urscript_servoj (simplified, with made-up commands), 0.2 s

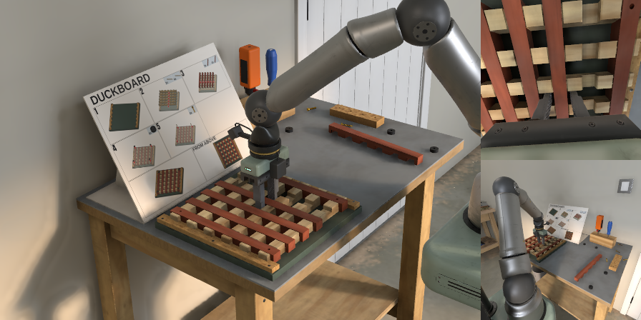R joints -55 30 -24 102 15 51 25, 446 310 32, -1 0 -100, 0 -100 0, 33. Torso joints 413. Base. Camera -463 1446 897, 58 -67 -46, -77 -64 -4
servoj([-0.9659, 0.5246, -0.4113, 1.7844, 0.2667, 0.8919, 0.4315])
rq_move(177)
set_torso([0.413])
set_base([0.000, 0.000, 0.0000])

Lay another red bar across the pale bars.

servoj([-0.9651, 0.5259, -0.4105, 1.7849, 0.2676, 0.8901, 0.4307])
rq_move(178)
